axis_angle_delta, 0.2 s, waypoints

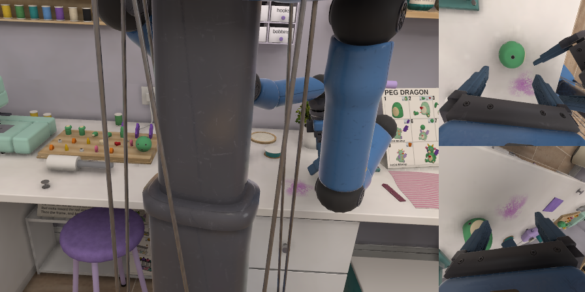R 461 -225 86, 17 57 -80, -62 69 36, 94. L 554 -216 108, 0 -16 -99, -100 -6 1, 94. Base. Camera -595 -136 626, 88 21 -42, 24 -97 4

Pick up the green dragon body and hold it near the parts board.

right position: 0.0 0.0 0.0
left position: 0.3 -1.5 0.1; rotation: -0.55 -0.74 0.39 0.8
base: 0.0 0.0 0.0
